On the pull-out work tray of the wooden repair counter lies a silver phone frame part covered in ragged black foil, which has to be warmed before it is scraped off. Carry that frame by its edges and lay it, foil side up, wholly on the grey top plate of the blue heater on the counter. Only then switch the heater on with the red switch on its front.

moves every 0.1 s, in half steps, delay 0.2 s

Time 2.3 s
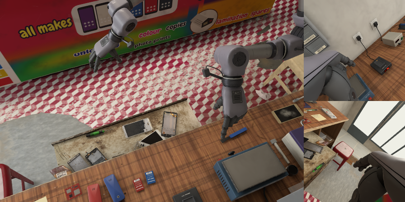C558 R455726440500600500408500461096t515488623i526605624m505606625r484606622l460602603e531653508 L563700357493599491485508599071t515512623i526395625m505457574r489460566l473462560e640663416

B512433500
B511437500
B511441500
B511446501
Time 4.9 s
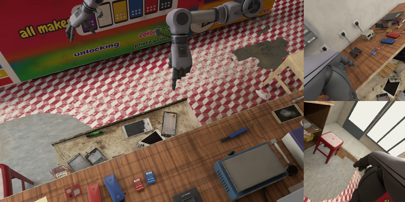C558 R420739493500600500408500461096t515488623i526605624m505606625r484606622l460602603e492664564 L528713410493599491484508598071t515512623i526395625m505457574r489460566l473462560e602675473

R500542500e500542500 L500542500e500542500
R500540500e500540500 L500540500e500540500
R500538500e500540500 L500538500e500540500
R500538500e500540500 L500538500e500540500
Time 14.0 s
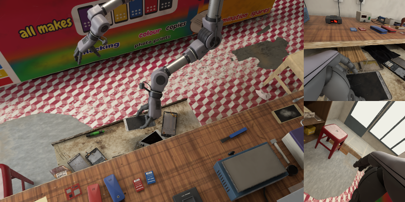C558 R420781493500600500408500461096t515488623i526605624m505606625r484606622l460602603e493708564 L495779396440578480461494592037t513490624i523421626m505455563r488457556l472460551e576725478

L529404463500514500500
L535408458500514500500
L539414449498516501500
L542422445500516500500
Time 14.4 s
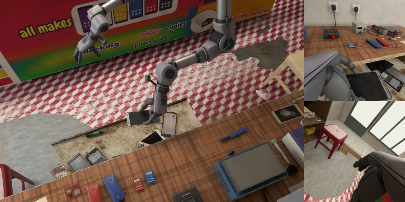C558 R420781493500600500408500461096t515488623i526605624m505606625r484606622l460602603e493708564 L500757389439578486470494595037t513490624i523421626m505455563r488457555l472460551e590718466

L541430448500516500500
L536442455500514500500
L526458467500510500500
L517472476500506500500
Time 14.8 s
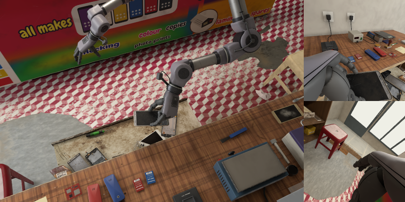C558 R420781493500600500408500461096t515488623i526605624m505606625r484606622l460602603e493708564 L509740379437578492481494598037t513490624i523421626m505455563r488457555l472460551e607696445

L508486489
L503496496
hold
hold
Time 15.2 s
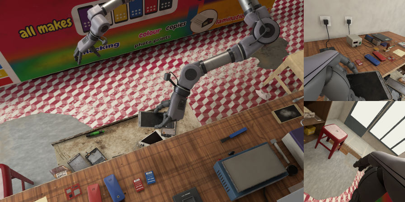C558 R420781493500600500408500461096t515488623i526605624m505606625r484606622l460602603e493708564 L513733374437578496486494599037t513490624i523421626m505455563r488457555l472460551e612676435

hold
hold
B498502504
B494505516
B487508533
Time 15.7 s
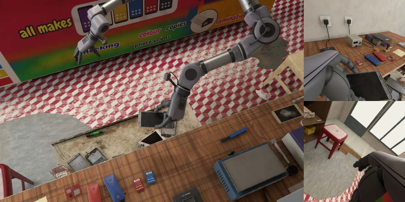C558 R420781493500600500408500461096t515488623i526605624m505606625r484606622l460602603e493708564 L513733373437578496486494599037t513490624i523421626m505455563r488457555l472460551e612676435

B481511549
B476514559
B474515565
B475515564
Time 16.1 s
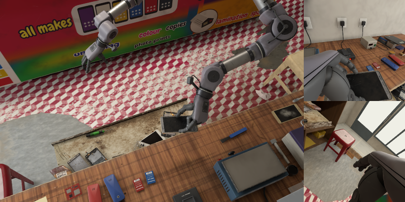C558 R436781477500600500413500451096t515488623i526605624m505606625r484606622l460602603e499708557 L541733368438578489475494597037t513490624i523421626m505455563r488457555l472460551e628676439

B477513558
B482511546
B487508532
B494503515
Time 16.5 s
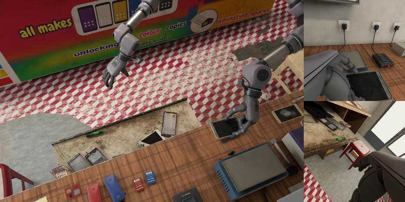C558 R467781454500600500424500435096t515488623i526605624m505606625r484606622l460602603e513708544 L590733367441578477457494590037t513490624i523421626m505455563r488457555l472460551e663676453

hold
hold
hold
hold
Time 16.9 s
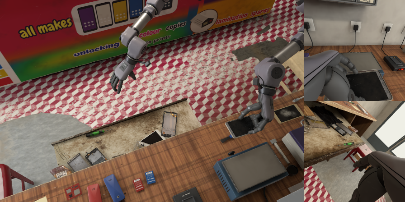C558 R473781450500600500426500432096t515488623i526605624m505606625r484606622l460602603e518708541 L600733368442577475454494588037t513490624i523421626m505455563r488457555l472460551e673676459

hold
hold
L505502479
L511504456500498500500
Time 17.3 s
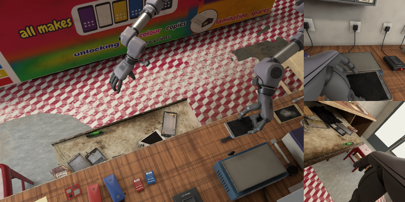C558 R473781450500600500426500432096t515488623i526605624m505606625r484606622l460602603e518708541 L600733368442578475454494588037t513490624i523421626m505455563r488457555l472460551e673676459

L516506434500496500500
L520506417500496500500
L523508406500494500500
L522510404
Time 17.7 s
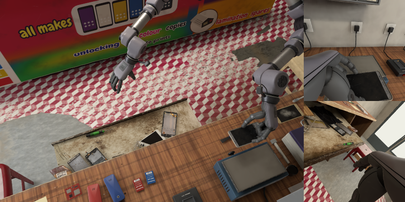C558 R473781450500600500426500432096t515488623i526605624m505606625r484606622l460602603e518708541 L603734357442578474452494588037t513490624i523421626m505455563r488457555l472460551e667685459

L518514421498496498500
L516518436498496498500
L512526452
L509532463
